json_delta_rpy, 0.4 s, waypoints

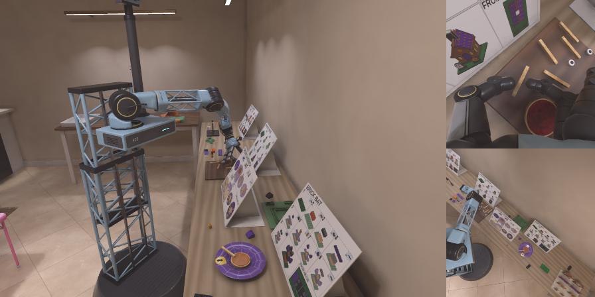R 302 735 44, 55 -26 -80, -27 -96 13, 18, tips 0 -22 157, 30 124 157, 0 20 160, -30 124 157. Base. Camera 1153 -839 792, -50 80 -34, 85 52 -2

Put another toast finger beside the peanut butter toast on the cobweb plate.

{"arm": {"position": {"x": -1.2, "y": -1.1, "z": -19.8}, "rotation": {"roll": 0.1, "pitch": 0.0, "yaw": 0.1}, "thumb": {"thumb_x": 0.0, "thumb_y": -0.4, "thumb_z": 0.1}, "index": {"index_x": 0.0, "index_y": 0.1, "index_z": -0.1}, "middle": {"middle_x": 0.0, "middle_y": 0.2, "middle_z": -0.1}, "ring": {"ring_x": 0.0, "ring_y": 0.0, "ring_z": -0.1}}}
